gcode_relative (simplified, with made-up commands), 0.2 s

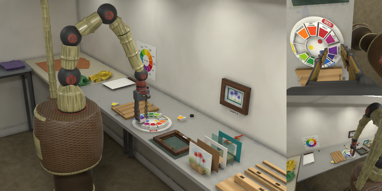R 455 -46 892, 1 0 -100, -99 -13 -1, 47. Base. Camera -385 -1808 1846, 40 83 -38, 90 -44 0

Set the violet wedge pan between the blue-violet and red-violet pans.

G91 G1 X-0.2 Y-0.5 Z-0.8 A0.0 B0.0 C0.0 S41.1
